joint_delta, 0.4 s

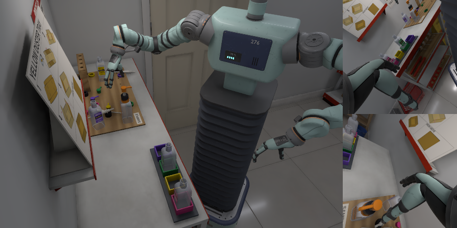R joints -20 49 43 126 99 -104 33, 283 -487 261, 0 1 -100, 100 1 0, 81, tips 13 -10 104, 17 89 104, 3 89 105. L joints 65 85 -90 131 78 -30 14, 336 209 183, 0 0 -100, -50 87 0, 81, tips 13 10 103, 18 -89 104, 3 -90 105. Torso joints 402. Base. Camera 1014 160 879, -68 -34 -65, -46 89 1

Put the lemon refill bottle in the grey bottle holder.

R444459622405518497389500t500500500i500500500m500500500 L502501500501502498500500 T499 B500500500
